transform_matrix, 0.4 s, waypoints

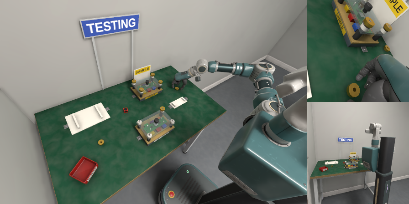R 533 -284 802, 1 0 -100, 84 54 0, 26, tips 15 19 124, 15 75 125, 6 43 74, -10 40 66, -22 39 59. Base. Camera 212 425 1460, 39 -54 -75, -73 -68 12
matrix: -0.540 0.842 0.006 0.533 0.842 0.540 -0.003 -0.284 -0.006 0.004 -1.000 0.802; gripper: 0.026; thumb: 0.015 0.019 0.124; index: 0.015 0.075 0.125; middle: 0.006 0.043 0.074; ring: -0.010 0.040 0.066; little: -0.022 0.039 0.059
base: 0.000 0.000 0.000

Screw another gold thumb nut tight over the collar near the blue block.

matrix: -0.535 0.845 0.004 0.533 0.845 0.535 -0.005 -0.284 -0.007 0.001 -1.000 0.795; gripper: 0.014; thumb: 0.015 0.026 0.124; index: 0.015 0.066 0.125; ring: -0.010 0.040 0.065; little: -0.021 0.039 0.058
base: 0.000 0.000 0.001
